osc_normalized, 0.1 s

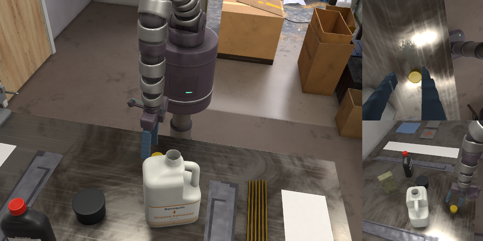R 406 -109 950, -1 0 -100, -98 20 1, 79. Camera 1402 10 1951, -75 -1 -66, -5 100 5

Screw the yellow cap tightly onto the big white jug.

[0.005, 0.018, -0.017, 0.000, 0.000, 0.000, -0.36]
